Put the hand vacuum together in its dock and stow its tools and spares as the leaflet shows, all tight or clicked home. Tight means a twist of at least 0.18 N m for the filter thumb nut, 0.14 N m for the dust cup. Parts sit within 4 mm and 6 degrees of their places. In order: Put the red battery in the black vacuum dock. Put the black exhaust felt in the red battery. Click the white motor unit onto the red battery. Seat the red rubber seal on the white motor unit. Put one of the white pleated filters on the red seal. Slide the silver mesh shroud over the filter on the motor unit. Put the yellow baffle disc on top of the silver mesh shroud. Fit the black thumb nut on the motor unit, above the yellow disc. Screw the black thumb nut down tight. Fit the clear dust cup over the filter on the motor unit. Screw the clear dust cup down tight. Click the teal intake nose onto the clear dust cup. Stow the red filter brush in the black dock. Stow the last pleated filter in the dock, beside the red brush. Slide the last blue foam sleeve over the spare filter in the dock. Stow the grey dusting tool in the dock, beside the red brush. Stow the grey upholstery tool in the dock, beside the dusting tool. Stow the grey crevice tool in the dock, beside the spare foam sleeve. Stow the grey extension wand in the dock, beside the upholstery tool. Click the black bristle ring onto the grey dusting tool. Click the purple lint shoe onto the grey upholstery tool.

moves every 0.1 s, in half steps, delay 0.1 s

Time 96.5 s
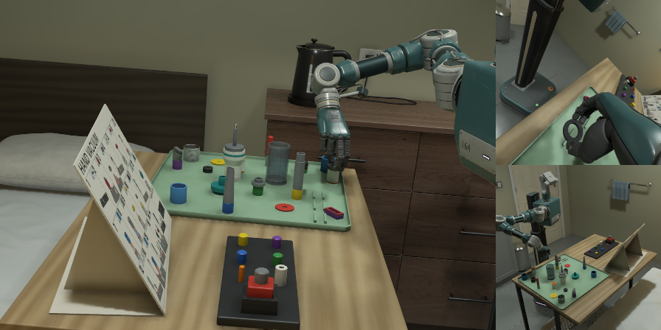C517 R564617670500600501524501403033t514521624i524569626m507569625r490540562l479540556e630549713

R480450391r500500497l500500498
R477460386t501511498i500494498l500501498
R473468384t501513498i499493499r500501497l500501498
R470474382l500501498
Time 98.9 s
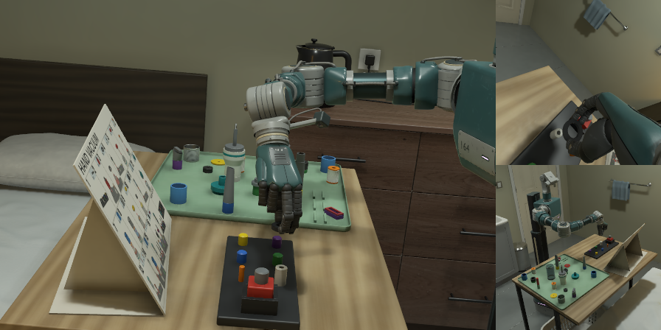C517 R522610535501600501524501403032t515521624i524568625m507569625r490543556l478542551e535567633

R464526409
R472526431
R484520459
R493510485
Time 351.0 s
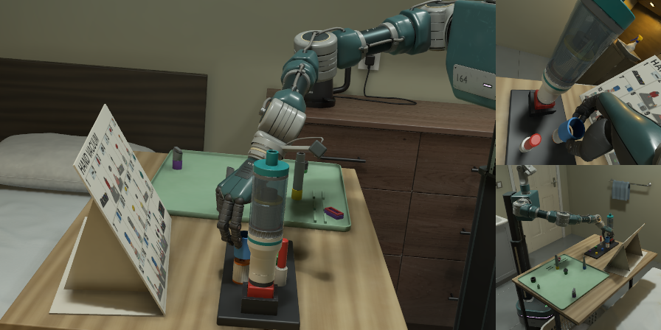C517 R506617541506600495433500425035t515521625i524571626m507570625r490541565l479539558e541549641

R492510511481500479500
R500510506487500487500
R503510500
R506506497
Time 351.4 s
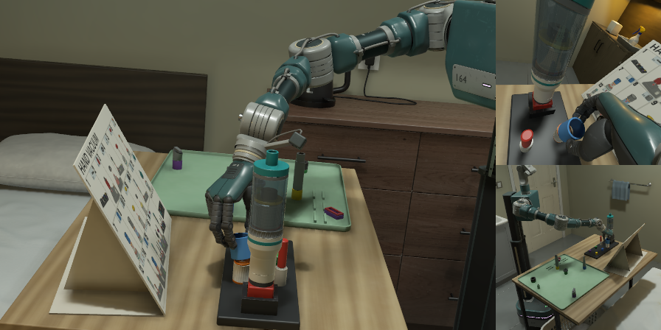C517 R505619542515598486434500425035t515521625i524571626m507570625r490541565l479539558e540553644

R504506496
R504504496
R507504496
R510502496501500501500
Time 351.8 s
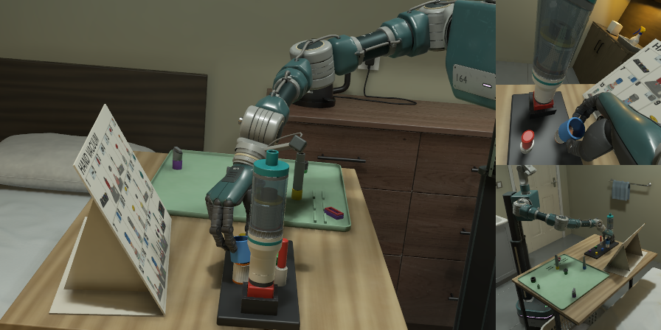C517 R505620542515598486434500425034t515521625i524571626m507570625r490541565l479539558e541554644

R510502496504500504500
R508502494510500510500
R511502494513500515500
R511506494516500518500
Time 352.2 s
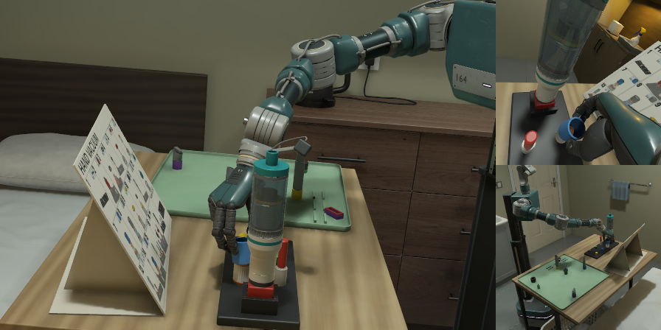C517 R506621541511599490434500425034t515521625i524571626m507570625r490541565l479539558e541553642

R508506494516500518500
R506508497513500513500
R506506497507500507500e508492483
hold
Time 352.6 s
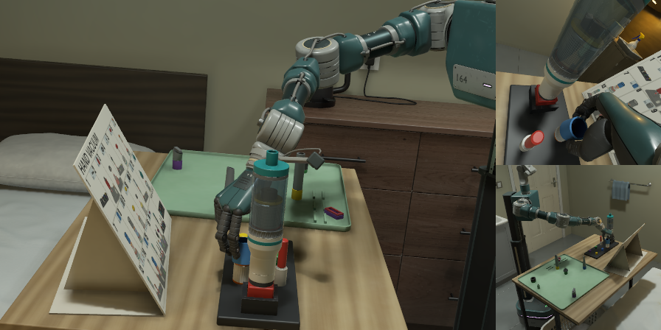C517 R507623540501600500433500425034t515521625i524571626m507570625r490541565l479539558e543551637

R504500499501500501500
hold
hold
hold
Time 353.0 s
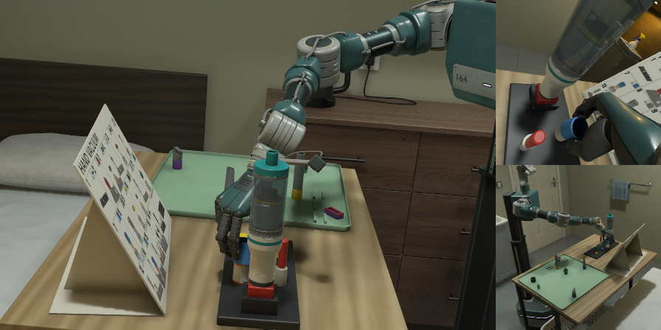C517 R507623540500600500433500425034t515521625i524571626m507570625r490541565l479539558e543550636

R506498497
R508496494
R507498496
R504500501
hold
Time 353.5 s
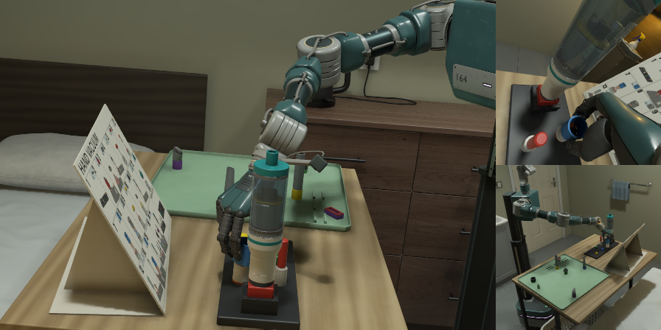C517 R508623540500600500434500425034t515521625i524571626m507570625r490541565l479539558e544550636

hold
hold
hold
R503502500
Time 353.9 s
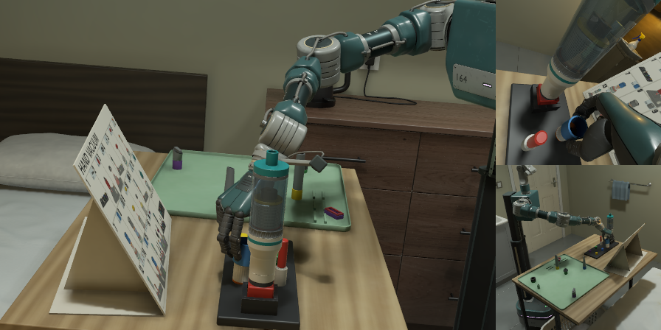C517 R507623540500600500434500425034t515521625i524571626m507570625r490541565l479539558e543550636

Rt500501500i500499500
R504502499t500499500i500501500m500501500
Rt500498500i500502500m500502500
R503500500t500497500i500502500m500503500
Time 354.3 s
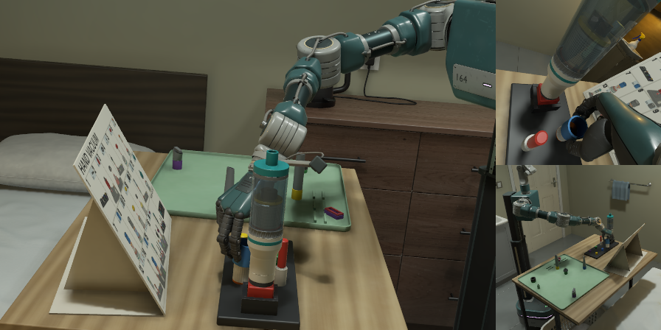C517 R508623540500600500434500425036t515521625i524572626m507571625r490541565l479539558e544551636

Rt500497500i500503500m500503500
Rm500503500
Rt500500499r500500501l500500501
hold
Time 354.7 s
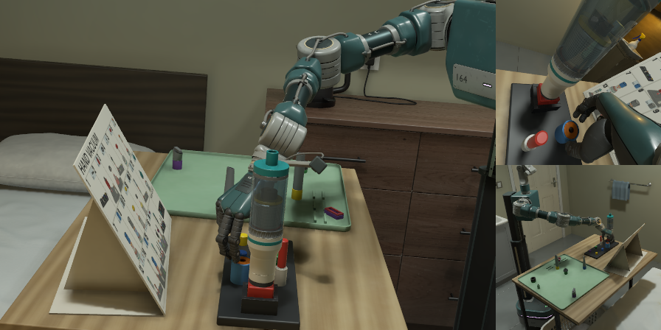C517 R507623540500600500433500425042t515518625i524575626m507575625r490541565l479539559e544551636

Rt500501500
hold
hold
Rt500496500i500504500m500504500
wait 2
Rt500498500
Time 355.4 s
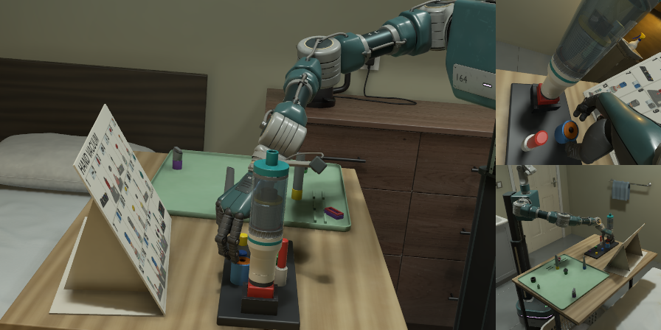C517 R507623540500600500433500425049t515515625i524579626m507579625r490541566l478539559e544551636

hold
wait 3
R504472510t500496500i500504500m500505500
R505446524
R505432555
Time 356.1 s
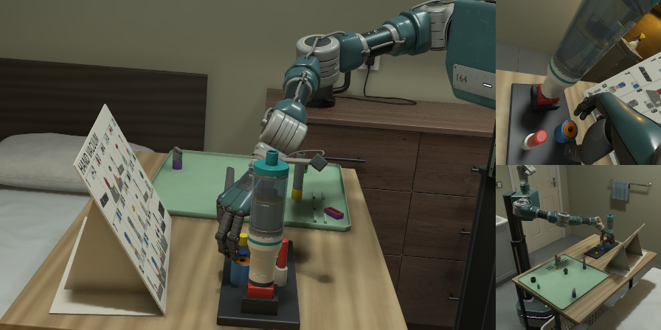C517 R507619542500600500433500425056t515512625i524582626m507582625r490541566l478539559e541548639

R509442585500500500500
R511452606e460462609
R511460612e470466614
R513470613e480474612
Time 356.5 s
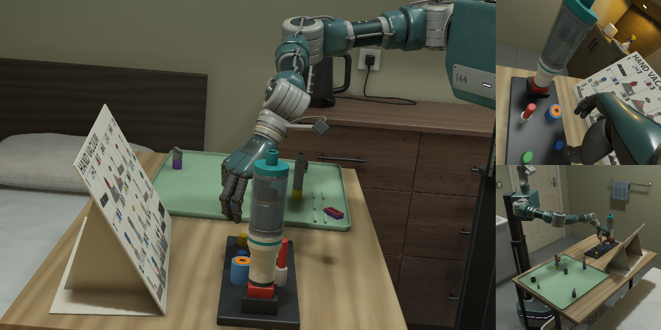C517 R509609561499600500433499425058t515511625i524583626m507584625r490541566l478539559e534540660

R513476613e490480616
R513482616e499484616
R511484617e506484612
R513488616e514488614
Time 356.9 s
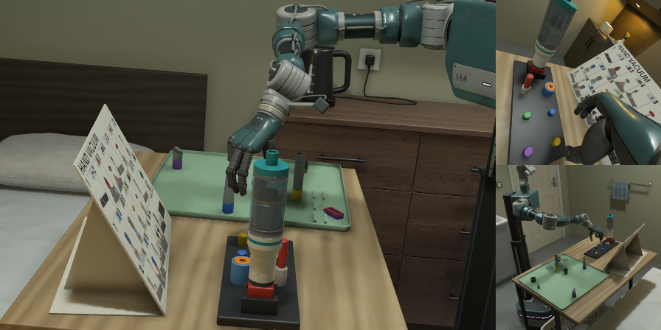C517 R510604584500600499433499426058t515511625i524583626m507584625r490541566l478539559e533537684

R513490616e521486610
R511494617
R511496617
R511500617
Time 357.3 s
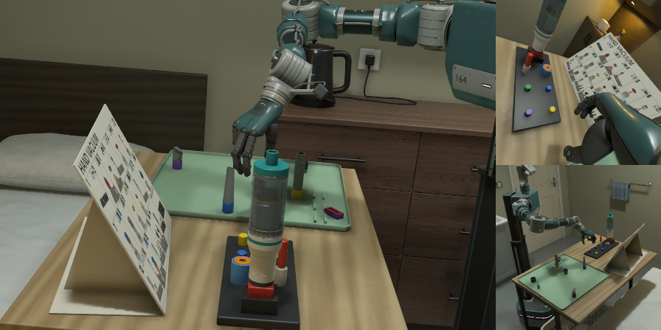C517 R512603607500600500433499425058t515511625i524583626m507584625r490541566l478539559e538535706

R513502616
R513508616
R513510616e566490593
R510516616
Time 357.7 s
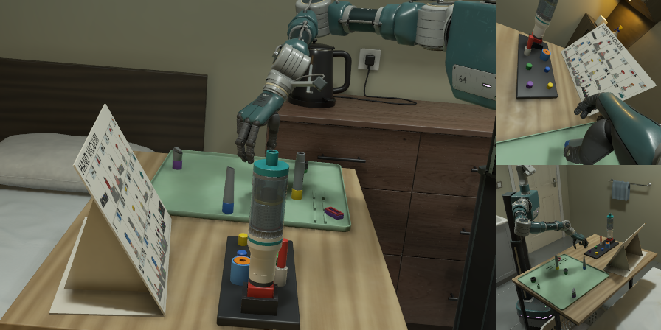C517 R514604631500600500433500425058t515511625i524583626m507584625r490541566l478539559e550534727

R510518613
R511532612
R511538606
R510554596
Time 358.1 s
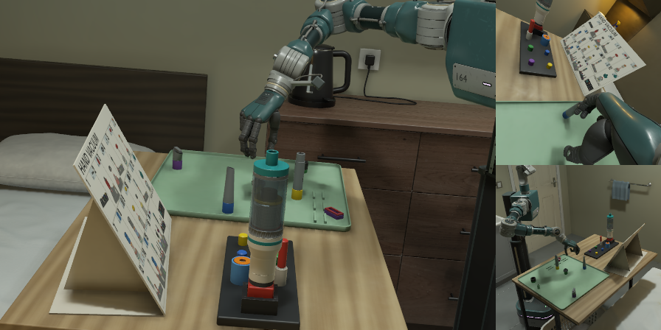C517 R516610653500600499433500425058t515511625i524583626m507584625r490541566l478539559e565533741

R508564581
R508564552
R505554527
R504532507
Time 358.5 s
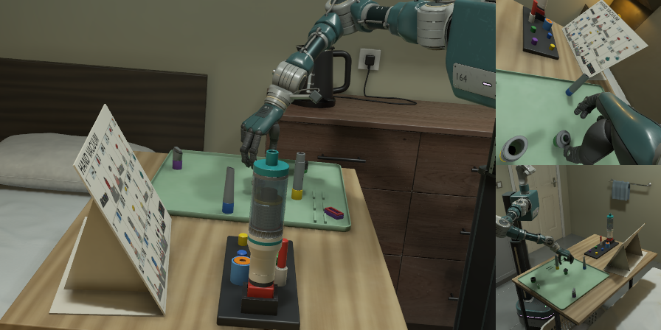C517 R516622665500600499433500425058t515511625i524583626m507584625r490541566l478539559e570533745

hold
R503500500501500501500
hold
hold
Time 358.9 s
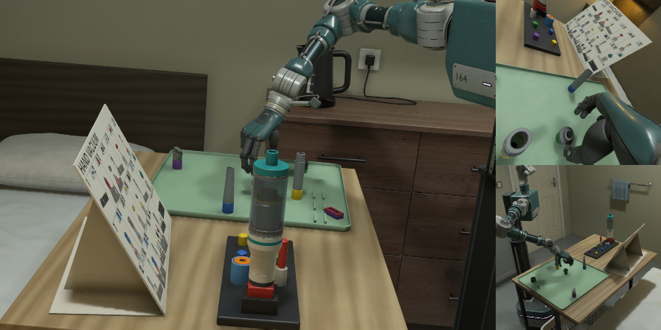C517 R516624665500600500433500425058t515511625i524583626m507584625r490541566l478539559e569534744

R503520503t500506500i500496500m500495500
R501542507
R501548507i500496500m500495500
R501536501t500504500i500494500m500495500
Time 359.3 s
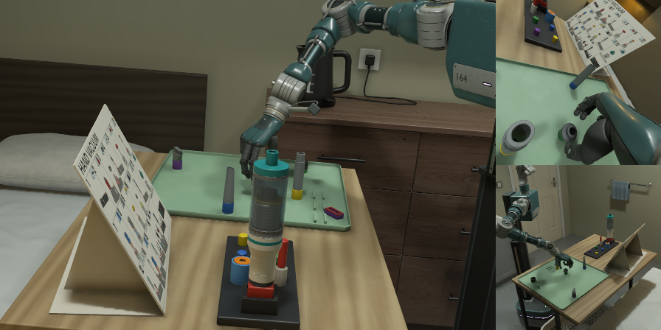C517 R516629666500600500433500425049t515515625i524579626m507579625r490541566l478539559e568534744

R503524500t500504500i500494500m500495500
R504516499t500504500i500493500m500495500
R504508499t500504500i500493500m500495500
Rt500504500i500493500m500495500
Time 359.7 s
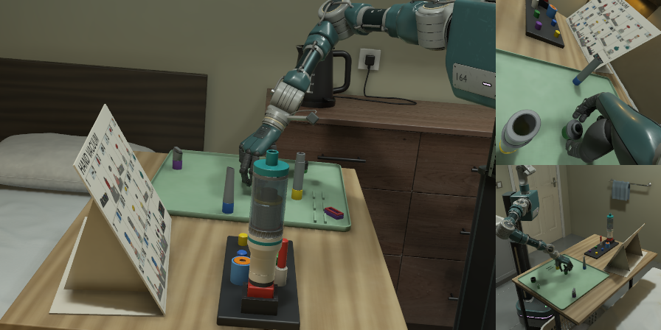C517 R516634666500600500433500425038t515520625i524572626m507573625r490541566l478539559e566536742

Rt500505500i500493500m500495500
Rt500505500i500493500m500495500
Rt500500499i500498499m500495500
Rt500503500i499496499m500499500
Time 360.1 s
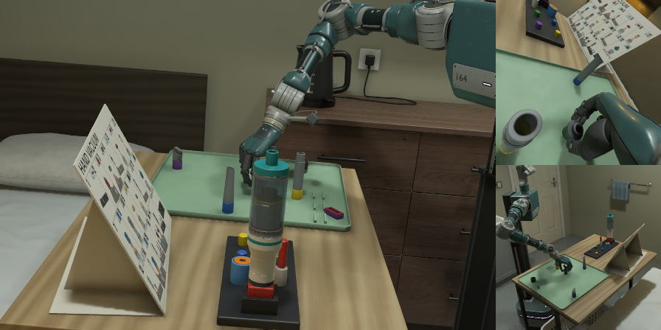C517 R516634666500600500433500425030t515522625i524566627m507568626r490541566l478539559e566536742

Rt501509499i499494499m500498499r500500499
Rt501514497i499493498m499497498r500500497l501500497
Rt501512497i499493498
Rr500500497
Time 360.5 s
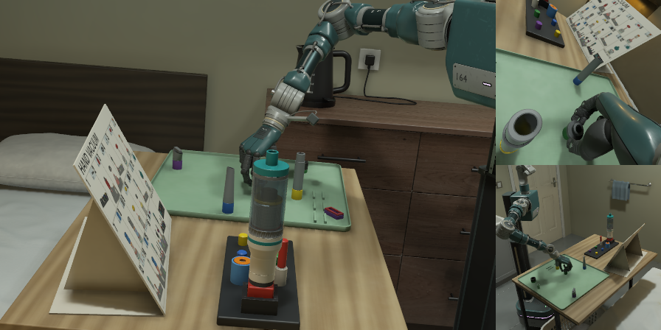C517 R516634666500600500433500425028t514523625i524565626m506567625r490541564l479539558e566536742

Rt502510498m500496499r500500497l501500498
Rl500500498
Rr500500497l500500498
Rl500500498
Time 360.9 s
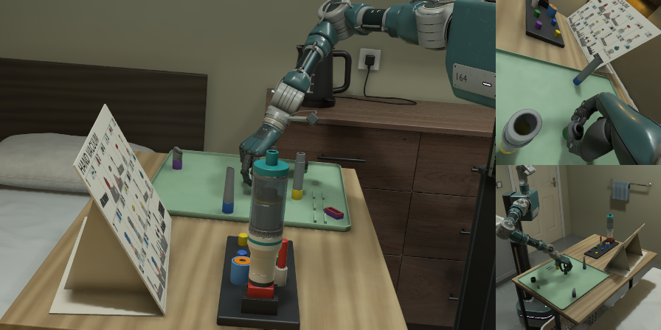C517 R516634666500600500433500425028t514523624i524565626m506567625r490540560l479540555e566536742

Rr500501497l500501498
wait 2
R504468493r500501498l500501498
R504434482
R505410458
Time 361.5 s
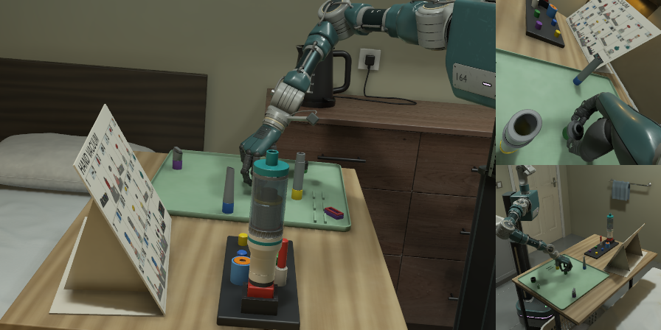C517 R516630666500600500433500425028t514523624i524565626m506567625r490542557l478541552e568535743

R508410435r499501499
R509420411
R510438395e447498460
R513456384e430498440
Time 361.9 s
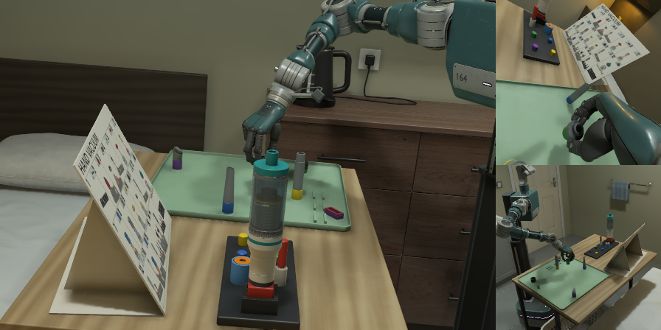C517 R517614652500600500433500425028t514523624i524565626m506567625r490543556l478541551e563534739

R511468380
R513480378
R513488378
R514496377
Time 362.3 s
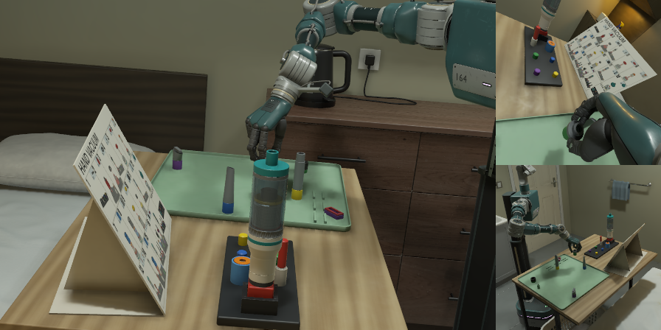C517 R519608629500600501434501425028t514523624i524565626m506567625r490543556l478541551e547535723

R513500375e439512396
R514506377497500500500e448512390
R513510378
R511516380
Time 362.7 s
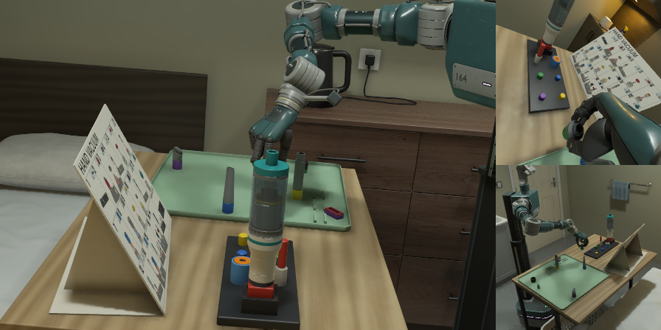C517 R521609604501600500434500425028t514523624i524565626m506567625r490543556l478541551e536538700

R511518380
R513522381e484524379
R513524381e493522378
R511532385e501524384
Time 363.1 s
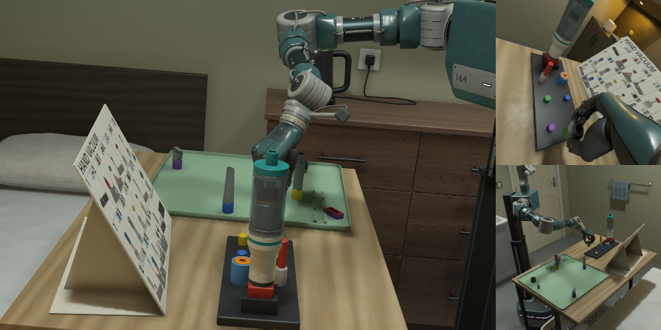C517 R523612583501600500434500425028t514523624i524565626m506567625r490543556l478541551e533542683

R511536394
R510536418
R508534446
R504522476
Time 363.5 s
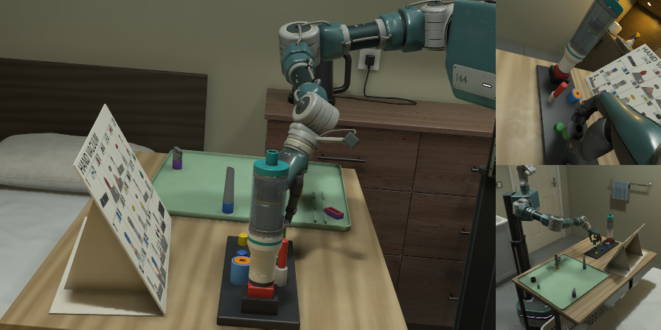C517 R525620561501600500434500425028t514523624i524565626m506567625r490543556l478541551e535549659

R501508493
hold
hold
hold
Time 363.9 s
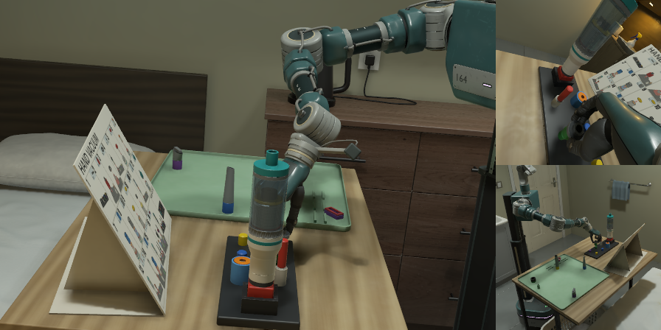C517 R525622559500600500434500425028t514523624i524565626m506567625r490543556l478541551e536549658

R503520500500500506500
R503538500500500508500
R504544499501500507500
R504530499
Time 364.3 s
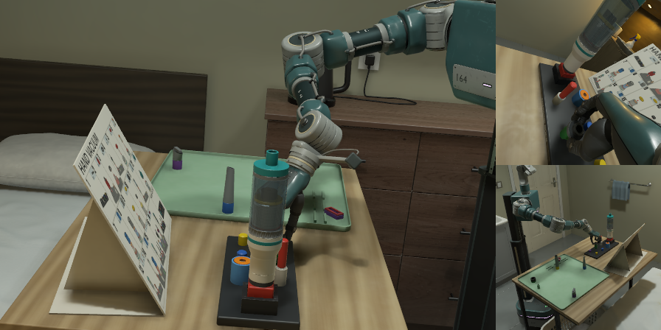C517 R525628559497600500434498425028t514523624i524565626m506567625r490543556l478541551e537553657

R503518500
R501512501
hold
R503502500
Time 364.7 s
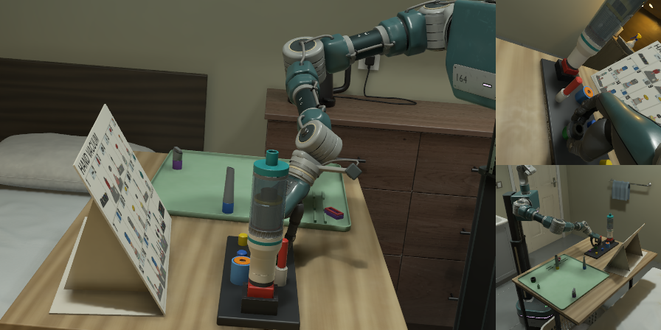C517 R525630559496600500434497425028t514523624i524565626m506567625r490543556l478541551e537555657

Re499492496
hold
hold
hold
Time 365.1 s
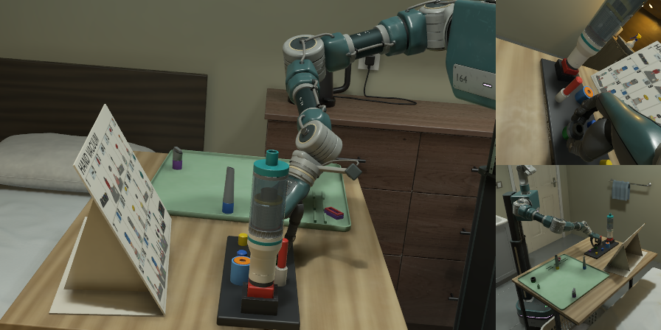C517 R525630559496600500434497425029t514523624i524565626m506567625r490543556l478541551e537554656

R503500500t500505499i499496499m500498499
Rt500499500i500499500m500499500
Ri500501500m500501500
Rt500499500i500502500m500502500
Rt500498500i500503500m500503500
R503498500t500497500i500503500m500503500
Rt501493500i500511499m500508500r500500503l500500502
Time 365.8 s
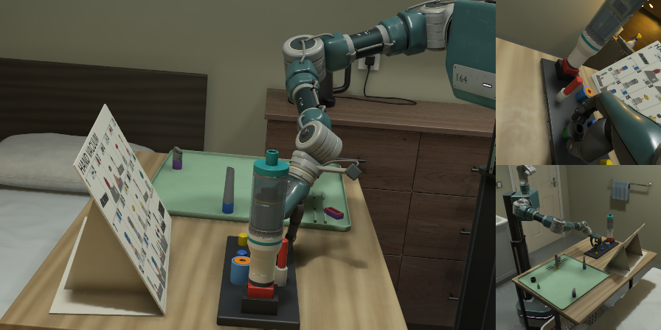C517 R525631559496600500434497425034t514520624i524569626m506570625r490543556l478541551e537554656

Rt501496500i500509499r500499503l500499503
Rr500498507l501498506
Ri499501500r500499504
R501484499t500499500i499501500m500502500l500500503
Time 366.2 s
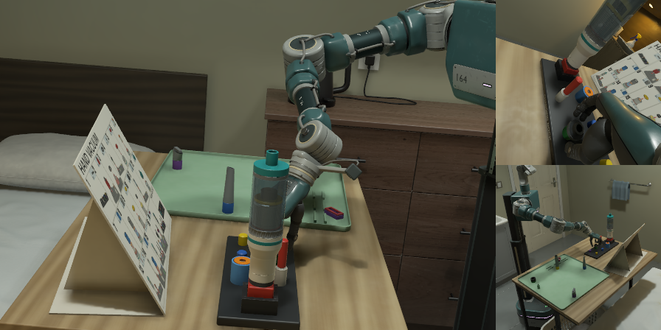C517 R525630559496600500434497425046t515516624i524577625m506577625r490541561l478540555e537554656

R503456500r500500502l500500502
R496428513500502500500i500501500m500501500
R485414538500504500500r500500502l501499502
R474420564500506500500r500500502
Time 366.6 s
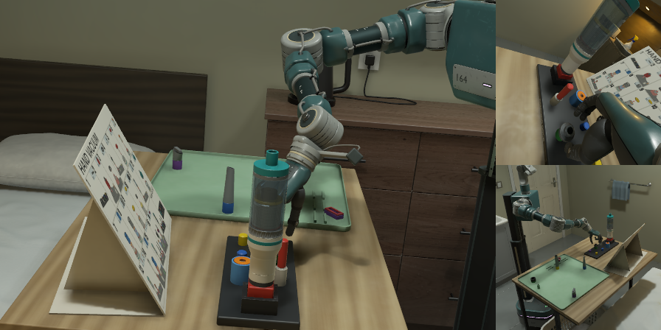C517 R524621561496600500433497426048t515515624i523578625m506579625r490541564l478539558e536550658

R464434585500506500500e484452585
R459454597501506499500e491462595
R456464602501506499500e498468599
R457474604501506499500e505476598
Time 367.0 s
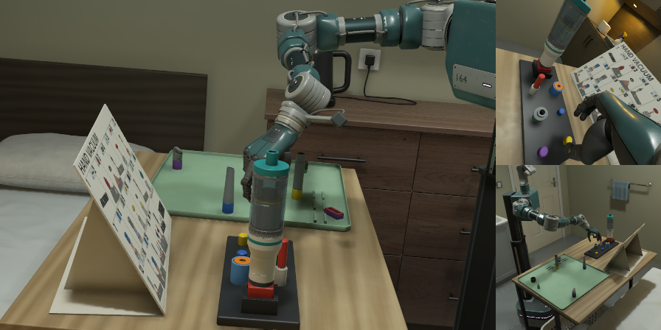C517 R516609578496600500430497429048t515515624i524578625m506579625r490541565l479539559e533541675

R456478605501506499500e513478602
R455484607501506499500e518482596
R455488607500506500500e524486593
R455492607500506500500e528488589
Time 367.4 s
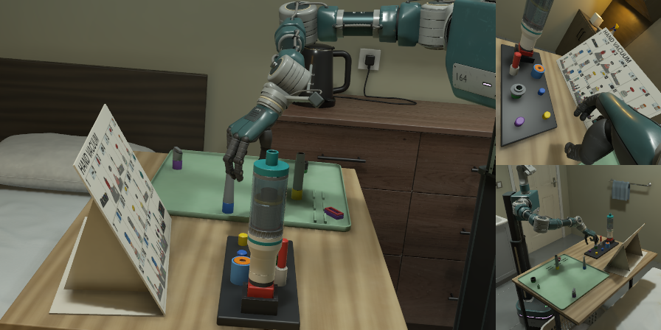C517 R507605599497600500427498432048t515515624i524578625m506579625r490541565l479539559e535537694

R456494608501506499500e532490584
R455494607501506499500e533486577
R455498607500506500500e536490572
R453500608500506500500e538490567
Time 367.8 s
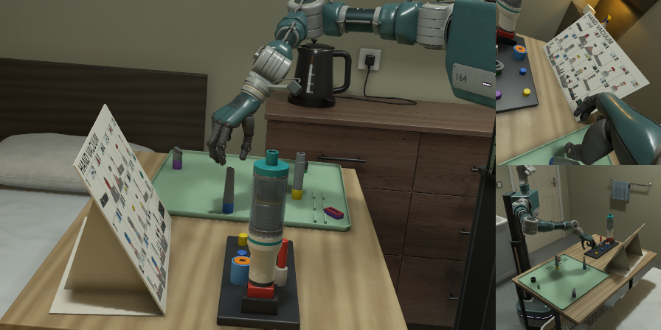C517 R497604621498600500424498435048t515515624i524578625m506579625r490541565l479539559e541534712

R455500609500506500500
R456502608501506499500
R456506608501506499500
R455508607500506500500
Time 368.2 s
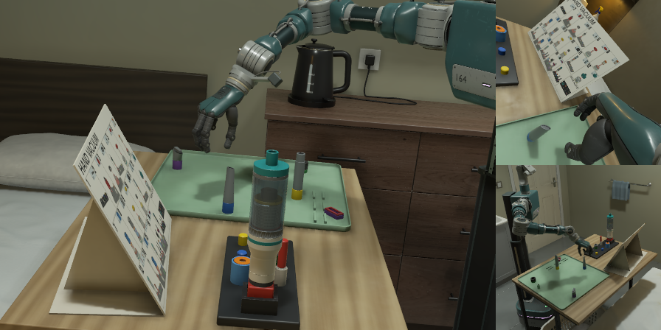C517 R487605645499600500421499438048t515515624i524578625m506579625r490541565l479539559e550533727

R455508607500506500500
R455508607500506500500
R456512608501506499500
R456514608500506500500
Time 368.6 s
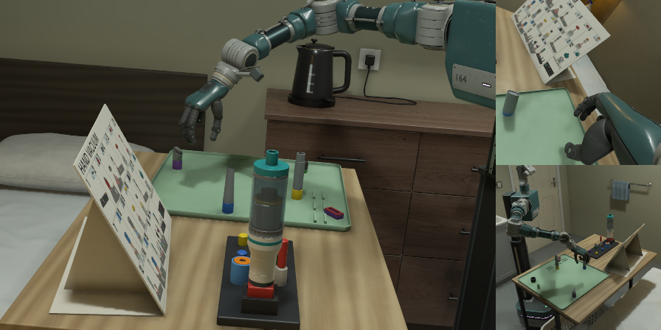C517 R477607667499600500419499441048t515515624i524578625m506579625r490541565l479539559e556533733

R456514605500506500500e511500511
R457518607500508500500e504502504
R456520605e496506496
R459528602501506499500
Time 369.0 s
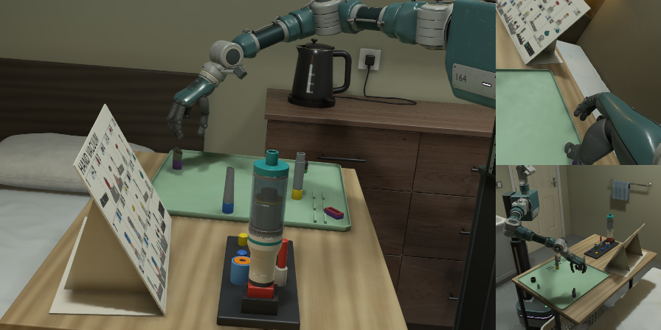C517 R469610685500600499417500445048t515515624i524578625m506579625r490541565l479539559e558534735

R459530597501506501500
R468534581501506501500
R479536558501504501500
R490528530
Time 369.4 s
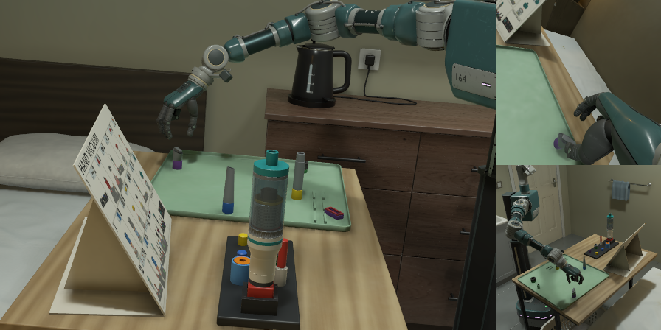C517 R460617703500600500415500448048t515515624i524578625m506579625r490541565l479539559e556537733

R499514510
hold
R504496499
hold
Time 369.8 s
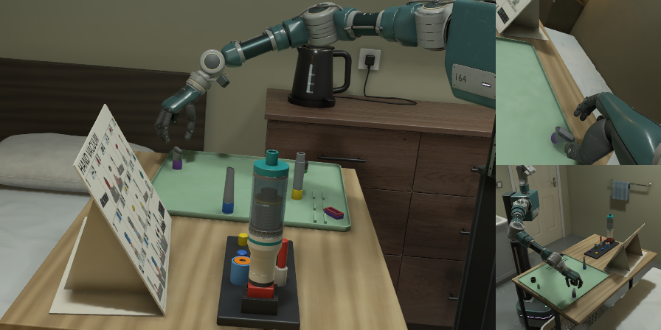C517 R459620706500600500414500448048t515515624i524578625m506579625r490541565l479539559e554540731

R504502499t500503500i500497500m500497500
R507524499500504500500t500505500i500495500m500495500
R510544501500506500500t500505500m500495500
R510550501t500504500i500495500m500495500
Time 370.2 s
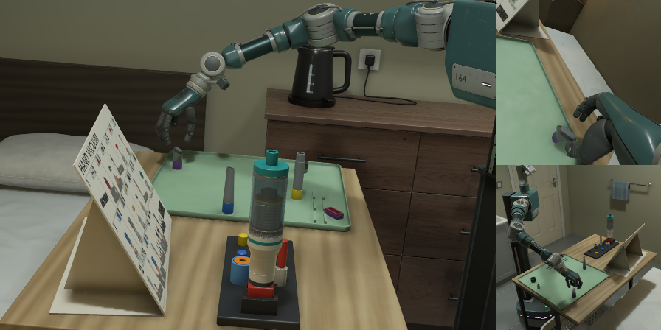C517 R460625706500600500413500450040t515519624i524574625m506574625r490541565l479539559e554541730

R506540500t500504500i500495500m500495500
R506528497t500504500i500495500m500495500
R504516499t500504500i500495500m500495500
R503506497t500504500i500495500m500495500
